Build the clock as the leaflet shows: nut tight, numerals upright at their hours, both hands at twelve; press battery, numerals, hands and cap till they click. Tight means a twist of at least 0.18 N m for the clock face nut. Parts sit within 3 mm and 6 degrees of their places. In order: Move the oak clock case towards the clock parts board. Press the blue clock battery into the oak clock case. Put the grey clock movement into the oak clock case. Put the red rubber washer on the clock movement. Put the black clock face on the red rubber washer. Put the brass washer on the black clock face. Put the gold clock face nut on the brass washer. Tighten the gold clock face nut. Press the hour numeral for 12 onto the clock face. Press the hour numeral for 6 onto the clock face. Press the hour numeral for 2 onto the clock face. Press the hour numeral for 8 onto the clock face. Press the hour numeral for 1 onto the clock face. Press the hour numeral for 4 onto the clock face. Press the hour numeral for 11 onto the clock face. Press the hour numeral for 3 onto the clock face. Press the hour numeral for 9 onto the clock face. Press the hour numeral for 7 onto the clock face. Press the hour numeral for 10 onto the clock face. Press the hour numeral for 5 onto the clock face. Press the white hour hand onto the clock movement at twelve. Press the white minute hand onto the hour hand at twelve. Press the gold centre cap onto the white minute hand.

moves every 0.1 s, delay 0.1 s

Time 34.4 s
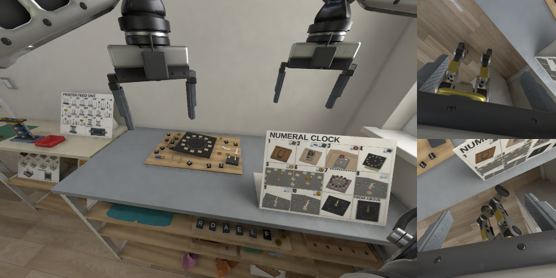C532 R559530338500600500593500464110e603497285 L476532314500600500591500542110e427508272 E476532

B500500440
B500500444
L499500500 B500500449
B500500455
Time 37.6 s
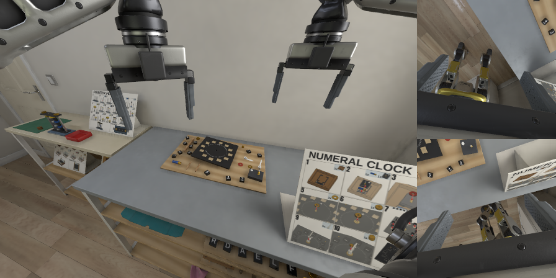C532 R558530338500600500593500464110e601496288 L475532314500600500591500542110e425508270 E476532

B500500540
R501500500 B500500528
L501500500 B500500516
R502500499
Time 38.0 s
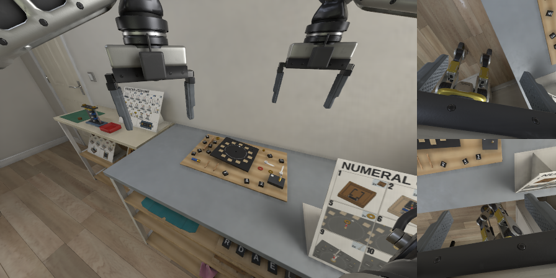C532 R558530338500600500593500464110e603496285 L475532314500600500591500542110e427508272 E476532

hold
L501500500
hold
hold
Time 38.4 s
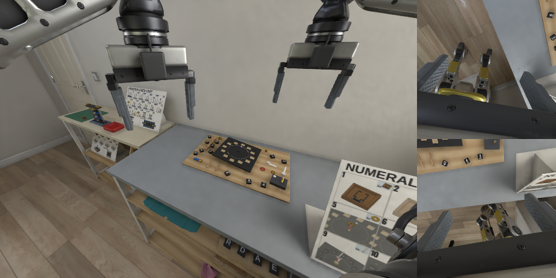C532 R558530338500600500593500464110e603496285 L476532314500600500591500542110e427508272 E476532

hold
E499500
E485501
E459504
E430506
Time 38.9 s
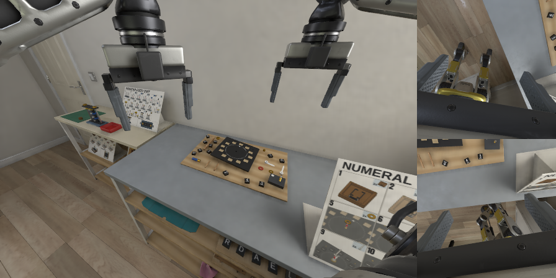C533 R555530340500600500595500467110e601496288 L473532314500600500589500545110e425508269 E474532

E414508
E421507
E447505
hold
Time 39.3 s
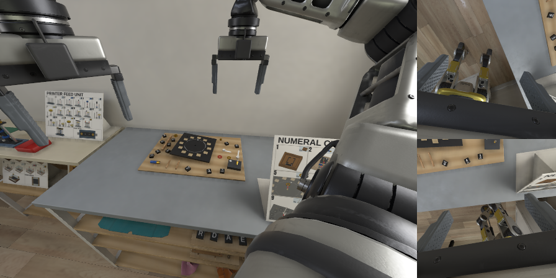C534 R515529352500600500600500500110e575495319 L446531300500600500570500572110e415508243 E455534

hold
hold
hold
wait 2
R508502504500503499460e503499497
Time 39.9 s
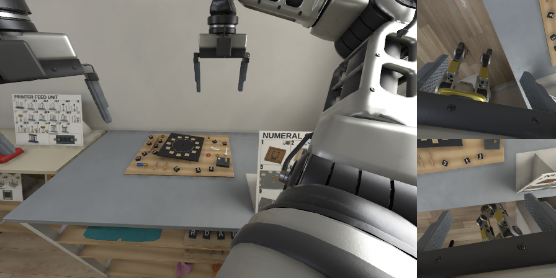C535 R507529352500600500600500506110e569495323 L441531297500600500565500576110e415508238 E451534

R517504509500507498460e507497493
R529507515500511497460e511495488
R539510521501515496460e513494485
R548512526501519494464e512493484
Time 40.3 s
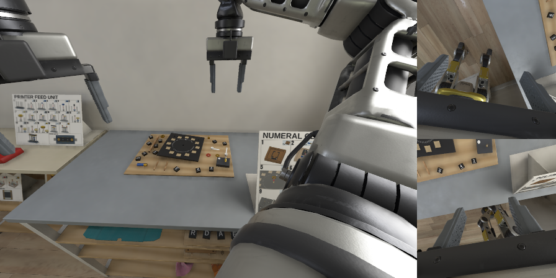C535 R514531356503600500600497497066e572494320 L441531297500600500565500576110e415508238 E451534

R555513528501521493500e511497488
R557514529502522493500e511504493
R557516529503522493500e509508497
R557519528504523492500e508508499
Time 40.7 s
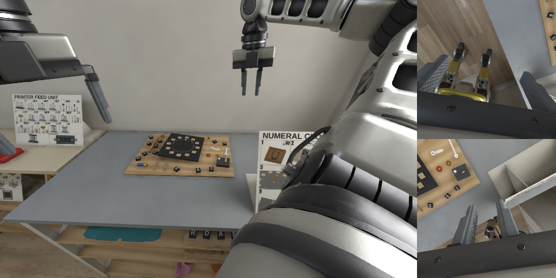C535 R537537368511599499593489466030e578494315 L441531297500600500565500576110e415508238 E451534

R556522526504523492500e506508501
R553524522505523492500e505508502
R549526519505522492500e504509503
R544526517505520493500e503508504
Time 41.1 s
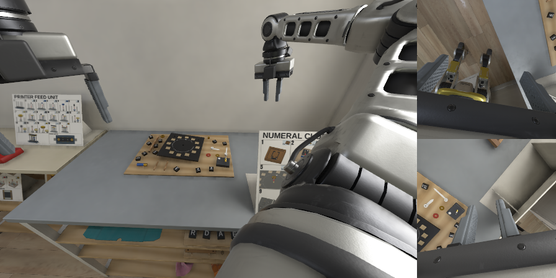C535 R561546379521598499575483436030e581498315 L441531297500600500565500576110e415508238 E451534

R540526514506519494500
R538527512506519493500
R536528510506518493500
R535530509507518494500
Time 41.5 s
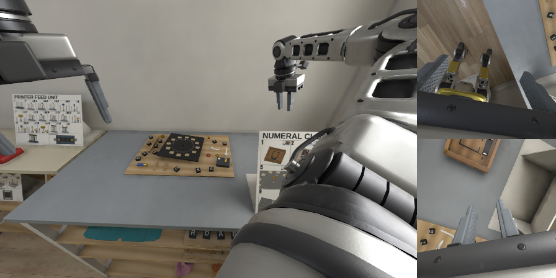C535 R578556385529596499554483417030e582502317 L441531297500600500565500576110e414508238 E451534

R535531508507518494500
R534533506507518493500
R533533505508518493500
R531532505508517494500
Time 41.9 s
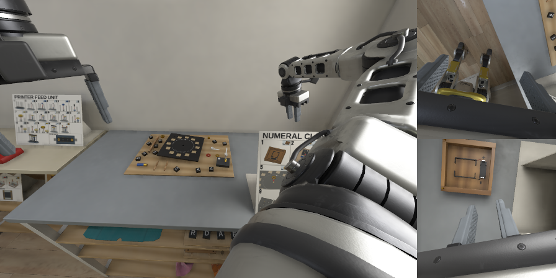C535 R595572389539592498523488403030e583508320 L441531297500600500565500576110e414508238 E451534

R529530505507515495500
R523523503506512496500
R515515502504508497500
R507506501502504498500
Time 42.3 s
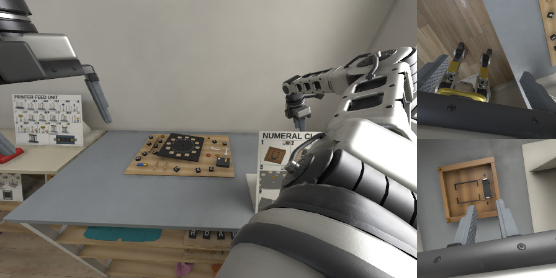C535 R608584391545589498500498400030e583515323 L441531297500600500565500576110e414508238 E451534

hold
R500500500
hold
R500501500
R499509498500500503500
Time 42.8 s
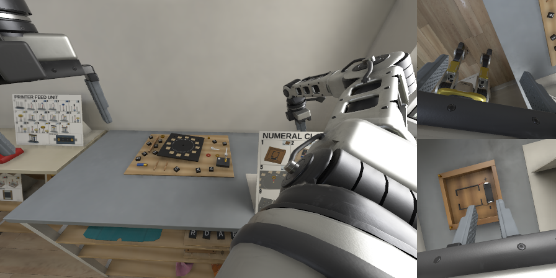C535 R610586391547588498496500400030e583516323 L441531297500600500565500576110e415508238 E451534

R497518496501500507500
R496525495501499509500
R496529494500499510500
R496531493500500511500
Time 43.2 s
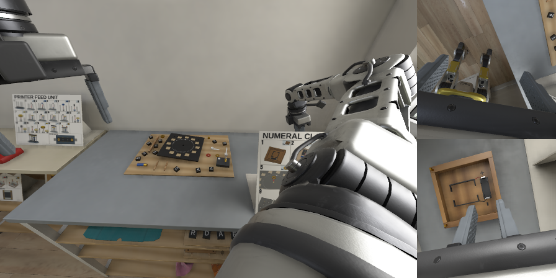C535 R609592390541591499496500400030e584517323 L441531297500600500565500576110e415508238 E451534

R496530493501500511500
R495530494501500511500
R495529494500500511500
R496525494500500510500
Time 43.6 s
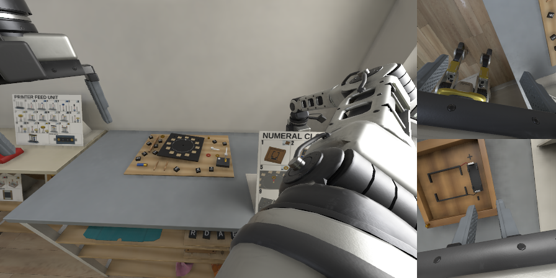C535 R607607387523597500497500400030e586522323 L441531297500600500565500576110e414508238 E451534

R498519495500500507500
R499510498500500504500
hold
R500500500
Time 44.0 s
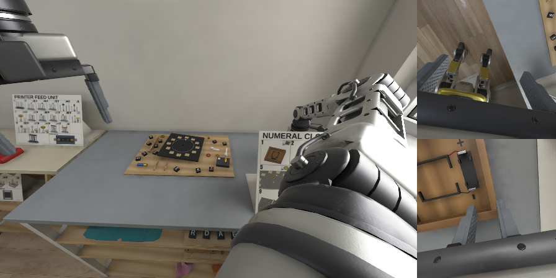C535 R606615385512599499497500400030e586526324 L441531297500600500565500576110e414508238 E451534

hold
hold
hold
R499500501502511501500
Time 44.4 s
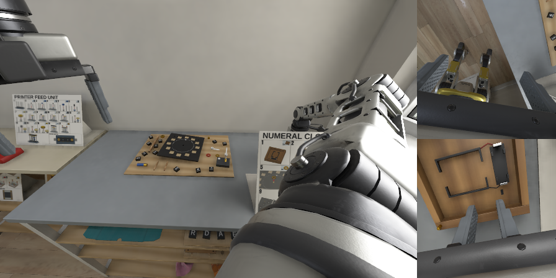C535 R606615385512599499497500400030e586526324 L441531297500600500565500576110e415508238 E451534

R497501502503523502500
R496501502503531502500
R494501503503536502500
R494501504503538503500
